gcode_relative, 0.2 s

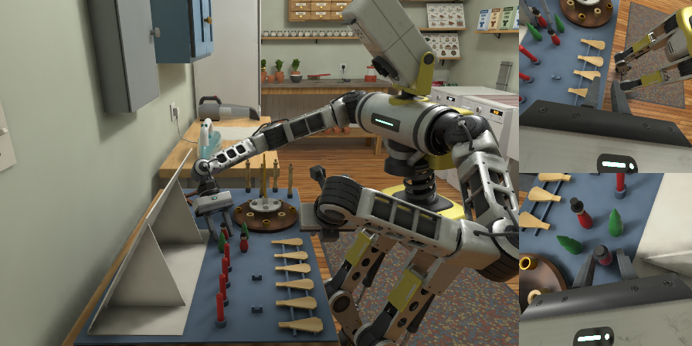R 559 -97 26, -13 66 -74, 98 19 0, 39. L 405 188 162, -23 -66 -71, -94 33 0, 21. Base. Camera 768 796 562, -32 -88 -35, -94 34 0

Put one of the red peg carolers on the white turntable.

T1 G91 G1 X0.2 Y0.4 Z-0.7
